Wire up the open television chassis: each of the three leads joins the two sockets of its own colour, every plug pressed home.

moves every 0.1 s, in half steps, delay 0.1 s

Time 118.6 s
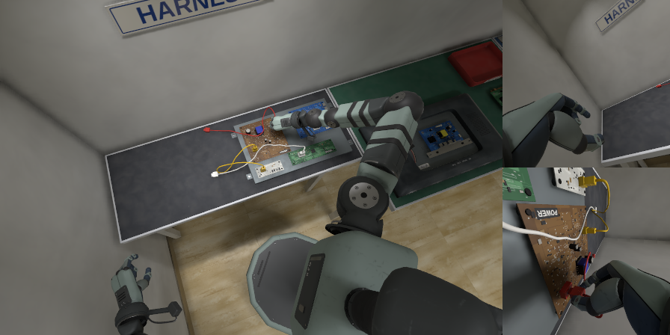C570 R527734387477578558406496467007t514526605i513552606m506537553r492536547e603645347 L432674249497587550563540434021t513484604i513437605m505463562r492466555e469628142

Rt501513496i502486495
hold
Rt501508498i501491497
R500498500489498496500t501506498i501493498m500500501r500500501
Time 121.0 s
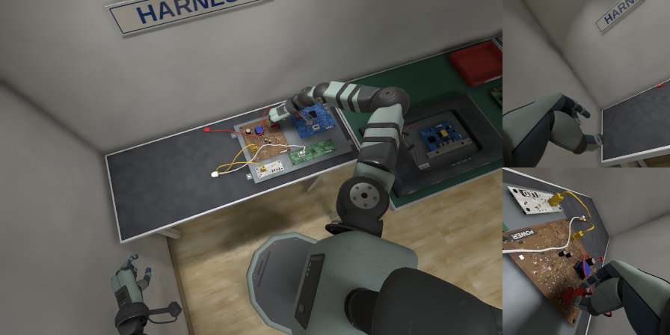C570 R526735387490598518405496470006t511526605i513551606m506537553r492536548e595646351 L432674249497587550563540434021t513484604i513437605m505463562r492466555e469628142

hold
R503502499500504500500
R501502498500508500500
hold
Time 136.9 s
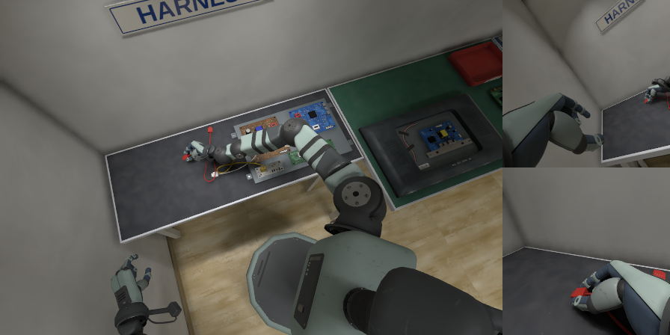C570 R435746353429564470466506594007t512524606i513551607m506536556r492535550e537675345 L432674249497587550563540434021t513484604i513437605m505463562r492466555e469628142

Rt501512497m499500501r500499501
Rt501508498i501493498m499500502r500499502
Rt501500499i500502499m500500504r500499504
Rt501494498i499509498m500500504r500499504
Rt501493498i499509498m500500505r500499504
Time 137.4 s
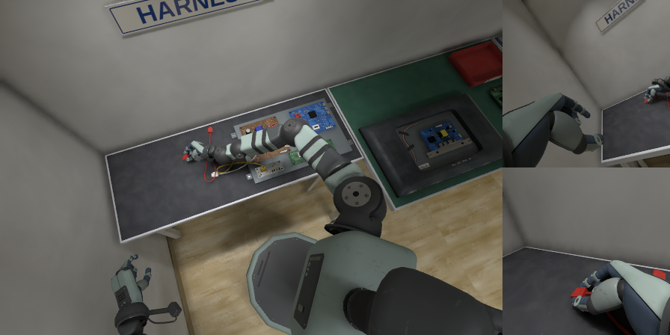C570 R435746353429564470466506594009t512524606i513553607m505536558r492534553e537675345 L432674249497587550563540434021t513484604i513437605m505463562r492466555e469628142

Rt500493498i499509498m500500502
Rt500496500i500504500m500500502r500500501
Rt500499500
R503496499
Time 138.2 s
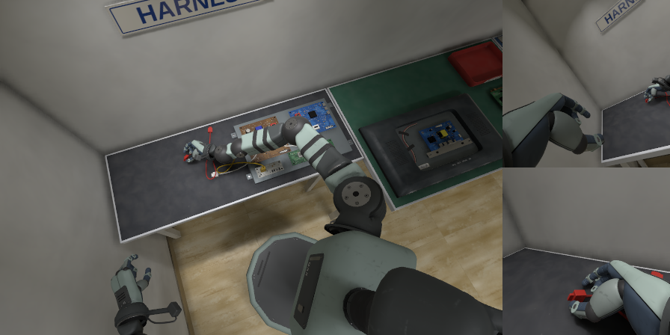C570 R436744353429564470466506594019t512517604i513562605m505536562r492534555e538674346 L432674249497587550563540434021t513484604i513437605m505463562r492466555e469628142

R507488499
hold
R502498501
R502498501
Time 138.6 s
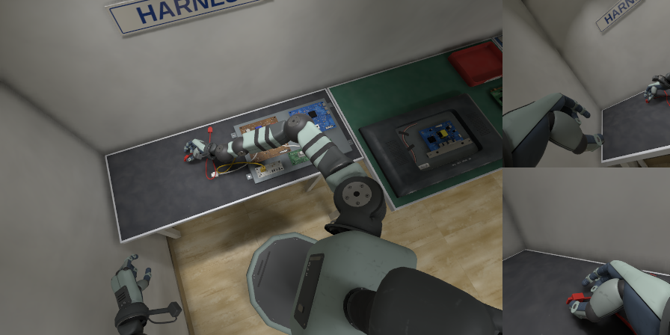C570 R437742353429564470466506594019t512517604i513562605m505536562r492534555e539672347 L432674249497587550563540434021t513484604i513437605m505463562r492466555e469628142

hold
hold
R505454496502496501500
R507408490503490499500
R511384488505486498500
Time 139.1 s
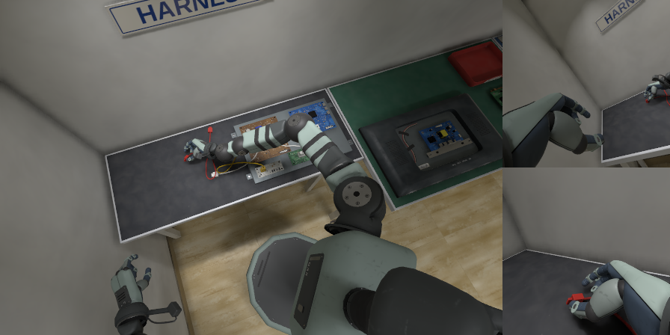C570 R437739353430564470465505593019t512517604i513562605m505536562r492534555e540670348 L432674249497587550563540434021t513484604i513437605m505463562r492466555e469628142

R514390483505482498500
R516398479510476499500e537456520
R519410474513470498500
R523442469514468499500
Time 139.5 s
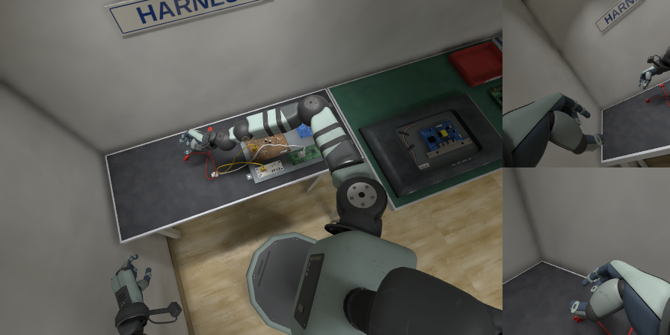C570 R440716350434566464453501588019t513517604i513562605m505536562r492534555e549658354 L432674249497587550563540434021t513484604i513437605m505463562r492466555e469628142

R524472468516466500500
R526492469517464502500
R526494469517464502500
R527498467519464503500
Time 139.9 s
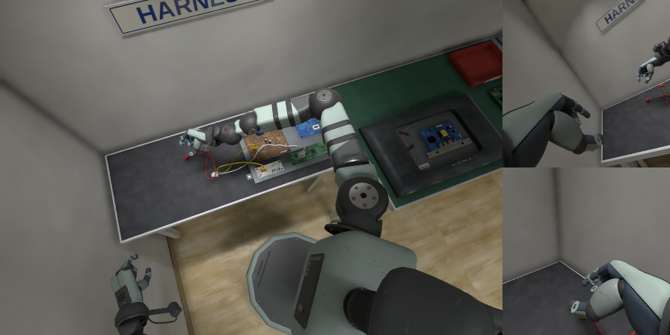C570 R444709344443571458436493576019t513517604i513562605m505536562r492534555e555654356 L432674249497587550563540434021t513484604i513437605m505463562r492466555e469628142

R526496469520466504500
R526488469519468506500
R526474469519468506500
R526458469521468507500
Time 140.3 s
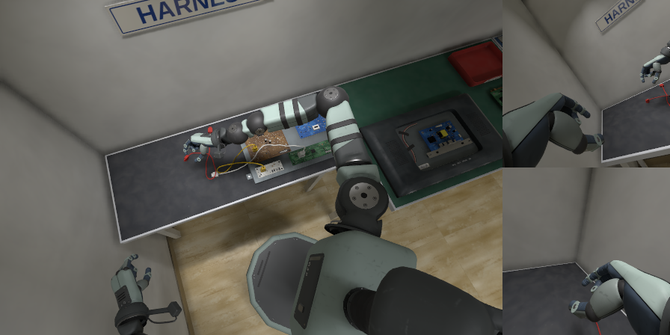C570 R450708337453576455417481553019t513517604i513562605m505536562r492534555e560653357 L432674249497587550563540434021t513484604i513437605m505463562r492466555e469628142

R528450470523468508500
R531446469523468508500
R529444468523468508500
R528444470523470508500
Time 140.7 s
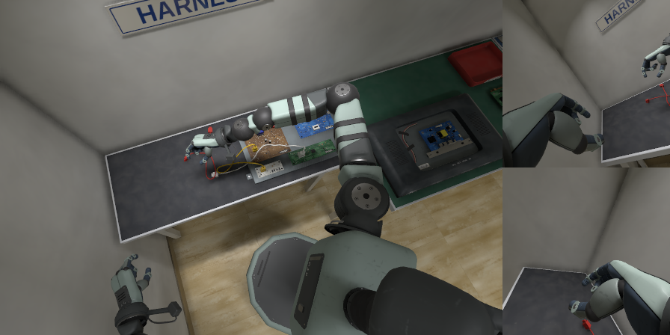C570 R456699331459581457409469528019t513517604i513562605m505536562r492534555e566649357 L432674249497587550563540434021t513484604i513437605m505463562r492466555e469628142

R530446471523470508500
R531448469523470508500
R527454471523472508500
R519470483515482506500
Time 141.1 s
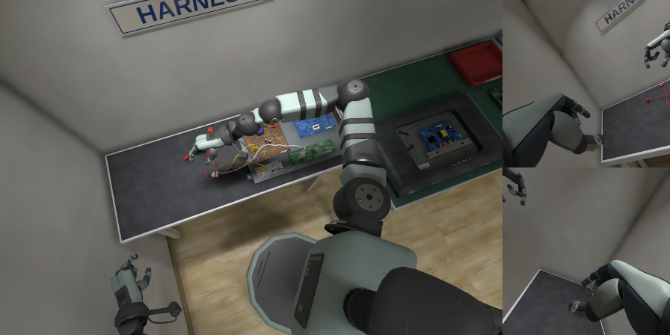C570 R462688325463585463408461502019t513517604i513562605m505536562r492534555e571645357 L432674249497587550563540434021t513484604i513437605m505463562r492466555e469628142

hold
hold
hold
hold
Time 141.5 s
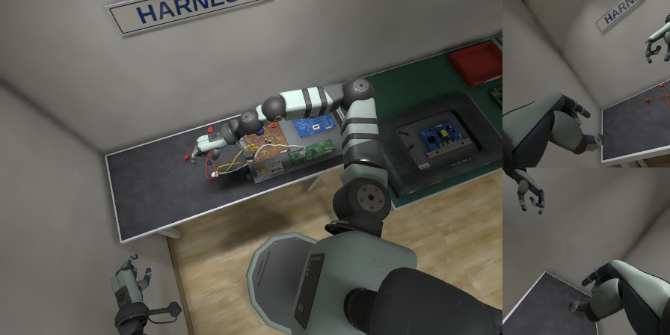C570 R464684323464587466409459492019t513517604i513562605m505536562r492534555e572644357 L432674249497587550563540434021t513484604i513437605m505463562r492466555e469628142

R502498496
B500500495
B501500487
B502499477
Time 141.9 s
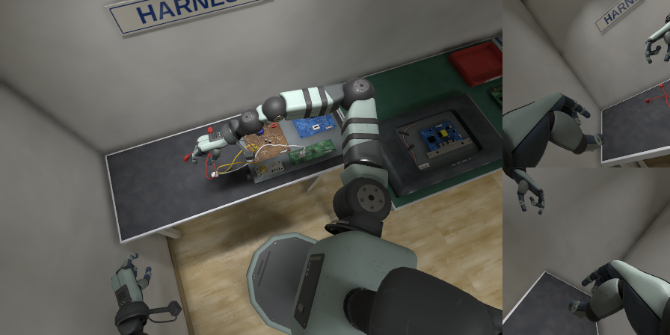C570 R465684323464587466409459492019t513517604i513562605m505536562r492534555e573644357 L432674249497587550563540433021t513484604i513437605m505463562r492466555e469628142

B503499468
B504498460
B505498452
B505498444
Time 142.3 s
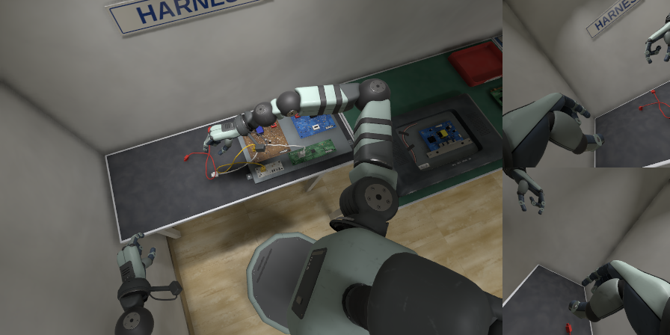C570 R472684332461587469409459500019t513517604i513562605m505536562r492534555e583644356 L433674262501587550557540428021t513484604i513437605m505463562r492466555e461628152

B506498436
B506498431
B507497426
B507497422
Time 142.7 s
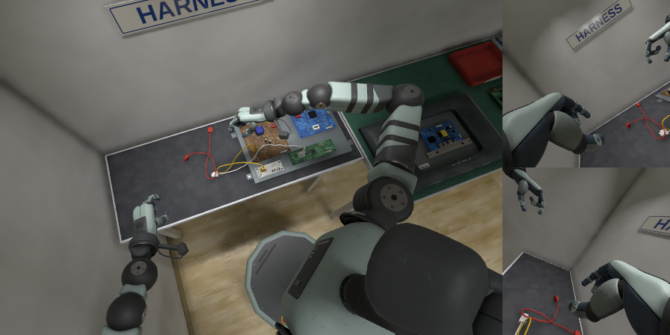C570 R494684350455587478411459519019t513517604i513562605m505536562r492534555e604644352 L441674290512587548541540418021t513484604i513437605m505463562r492466555e447628173

B507497419
B507497417
B508497416
B508497416
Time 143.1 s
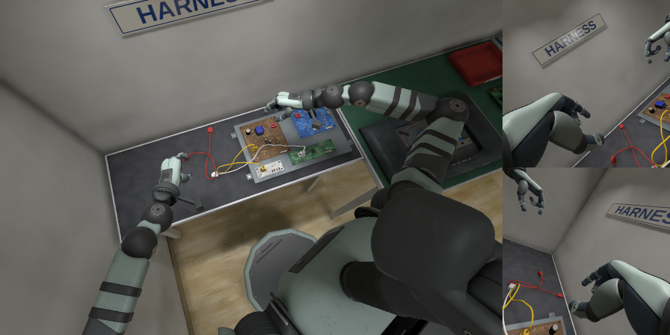C570 R523684366451587489418459540019t513517604i513562605m505536562r492534555e630644341 L457674319523587544520540411021t513484604i513437605m505463562r492466555e435628204

B507497417
B507497420
B507497423
B507497428
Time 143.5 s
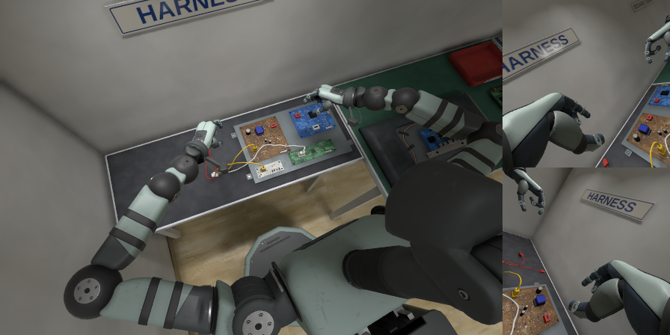C570 R551684373450587499428459557019t513517604i513562605m505536562r492534555e654644324 L477674342532587538500540408021t513484604i513437605m505463562r492466555e431628238

B506498433
B505498440
B505498447
B504498455
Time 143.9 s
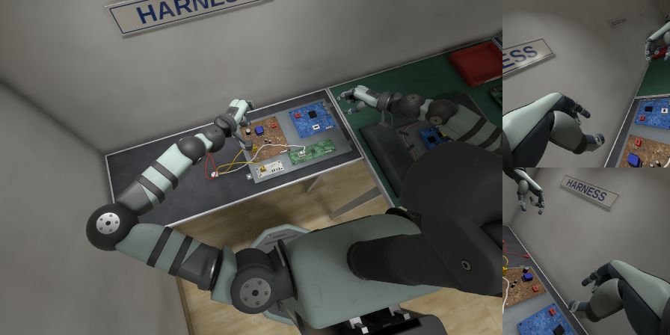C570 R581684375451587510442459571019t513517604i513562605m505536562r492534555e669644306 L502674360539587531481540411021t513484604i513437605m505463562r492466555e434628266

B503499463
B502499472
B502500482
B501500491
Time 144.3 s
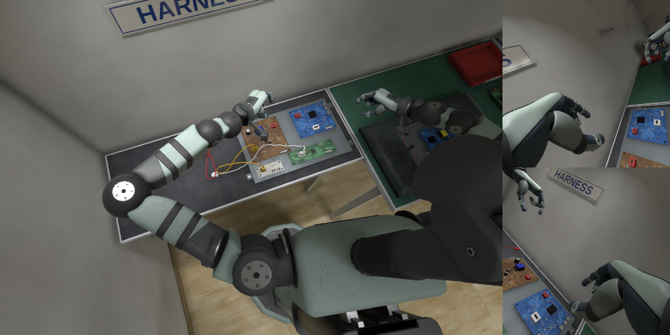C570 R594684373452587515449459576019t513517604i513562605m505536562r492534555e676644294 L514674366542587527472540413021t513484604i513437605m505463562r492466555e438628282

hold
hold
hold
hold
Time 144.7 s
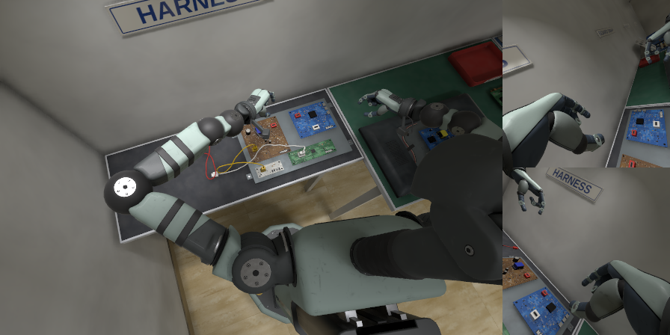C570 R596684372453587516451459577019t513517604i513562605m505536562r492534555e677644293 L516674367542587526471540413021t513484604i513437605m505463562r492466555e438628284

L502502517504490489500t500499500
L501508537508480477500t500498500i500502500
L497512544508474473500t500493499i500506499m500500499r500500499
L493512542507472474500t500499500i500501500m500501500r500500501
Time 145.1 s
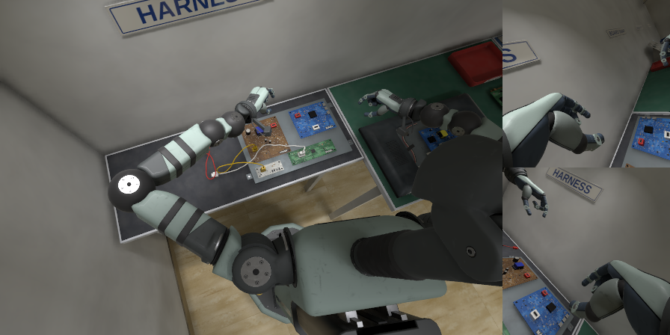C570 R596684372453587516451459577019t513517604i513562605m505536562r492534555e677644293 L516675372548581533483546413020t513483604i513438605m505463562r492466555e439630285

L487512536507472474500m500501500r500500501
L483516532504472475500i500499500m500500501r500500501
L479520530503470474500
L476522528502470476500
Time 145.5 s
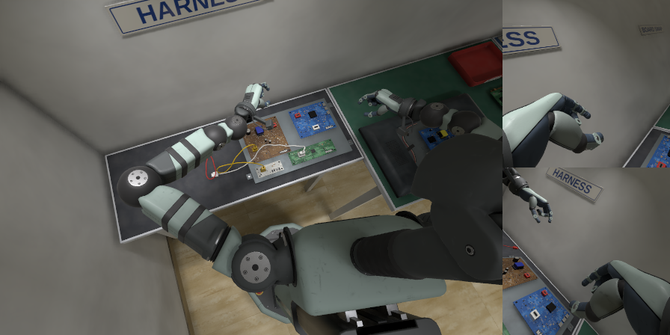C570 R596684372453587516450459577019t513517604i513562605m505536562r492534555e677644293 L513678380554570546510549414018t513482604i513439605m505464562r492466556e440636289

L470526525501470478500
L466528520499468477500
L464530517499468477500
L461532513498468478500
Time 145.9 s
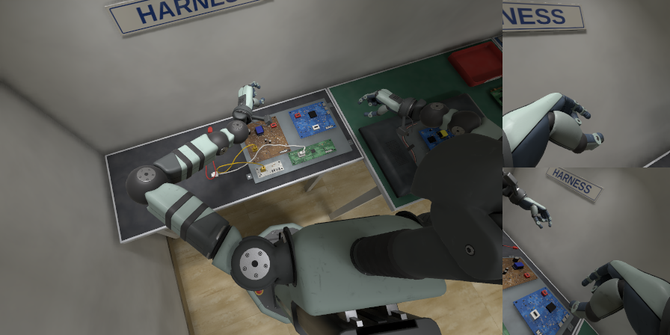C570 R596684373453587516451459577019t513517604i513562605m505536562r492534555e677644293 L507683386553561559538545419018t513482604i513439605m505464563r492466556e441643292

L459538509497468480500
L458540507494468481500
L455544503494468481500e505532503
L453544499494468481500
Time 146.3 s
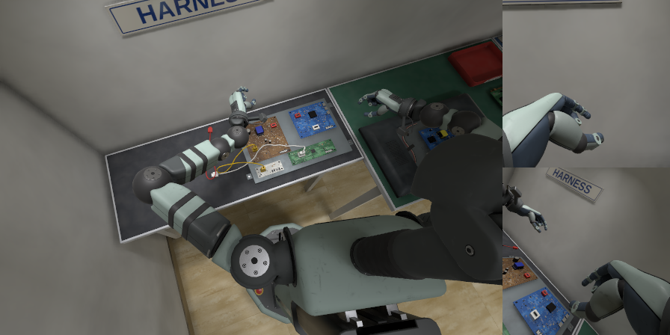C570 R596684373453587516451459577019t513517604i513562605m505536562r492534555e677644293 L498691389547556569561535430018t513482604i513439605m505464563r492466556e442648294

L451548494493466483500
L450548491493466483500
L450554487491468484500
L449556481491468484500
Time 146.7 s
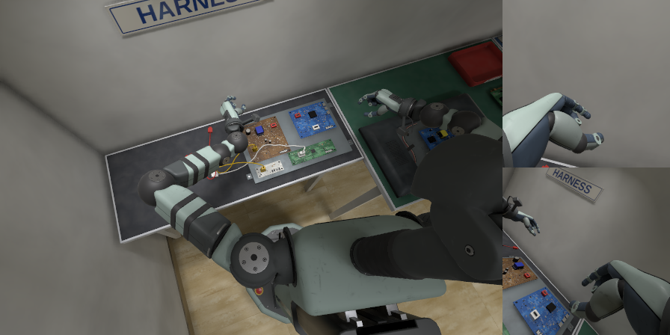C570 R596684373453587516451459577019t513517604i513562605m505536562r492534555e677644293 L489700388537554575579525443018t513482604i513439605m505464563r492466556e443654294

L449556477490466485500
L449558472490466485500
L449554468490466485500
L449552463489466487500
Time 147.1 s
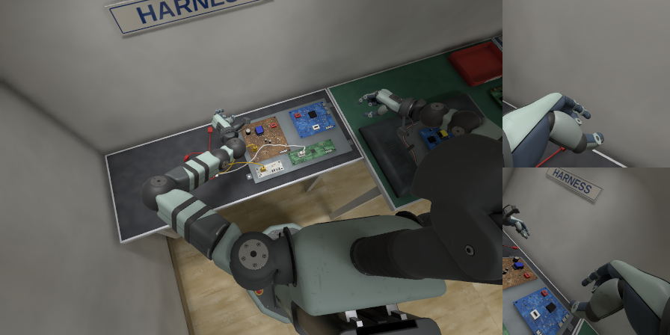C570 R596684373453587516451459577019t513517604i513562605m505536562r492534555e677644293 L476714383523556579593510466018t513482604i513439605m505464563r492466556e443660292

L451548460489466487500
L453548456488466489500
L458554456488470489500
L466560461489476492500
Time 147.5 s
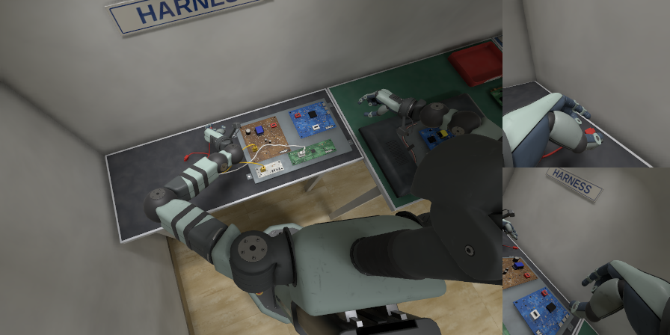C570 R596684372453587516451459577019t513517604i513562605m505536562r492534555e677644293 L467723376510561579599501486018t513482604i513439605m505464563r492466556e442668286

L481542476494486494500
L496516491498494499500
L501500498
hold
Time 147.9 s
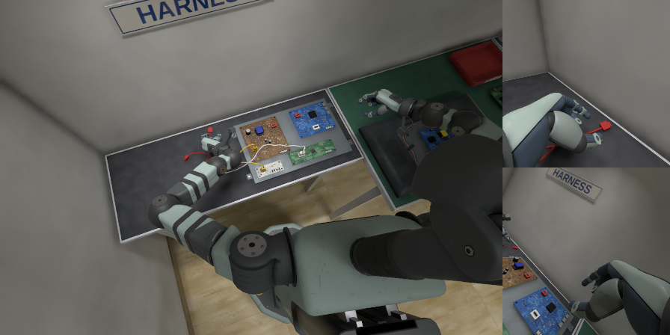C570 R596684373453587516450459577019t513517604i513562605m505536562r492534555e677644293 L462732371504564577600496498018t513482604i513439605m505464563r492466556e443674283

hold
hold
L492502514503498499500
L484508530e515512515
L482514538503496499500e519514519
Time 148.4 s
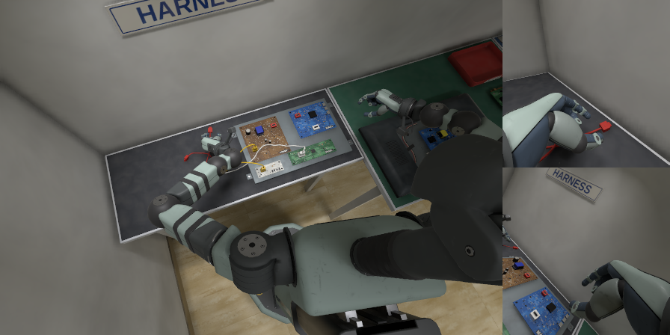C570 R596684372453587516450459577019t513517604i513562605m505536562r492534555e677644293 L462732371503564577600497498018t513482604i513439605m505464563r492466556e443674283

L484520534503496499500e522512523
L484524530504496500500e522510526
L487530525504496502500e523514524
L490536518
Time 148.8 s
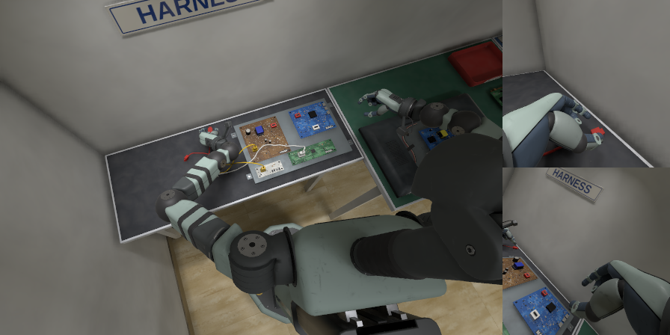C570 R596684373453587516451459577019t513517604i513562605m505536562r492534555e677644293 L458736380501562578600496501018t513482604i513439605m505464563r492466556e447677288

L494536511
L496522503
hold
L499500497
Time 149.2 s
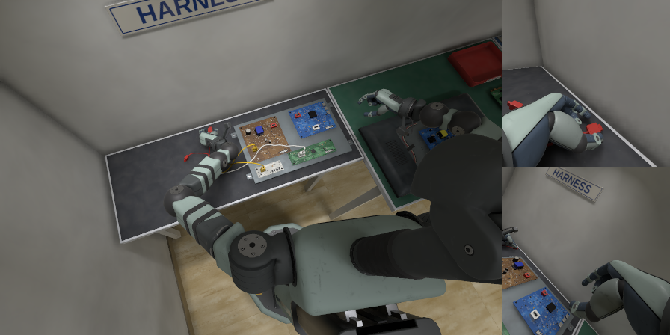C570 R596684373453587516451459577019t513517604i513562605m505536562r492534555e677645293 L457743383500562579600497502018t513482604i513439605m505464563r492466556e451679291

hold
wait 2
L499502497
L499506497501502498500
L502510496
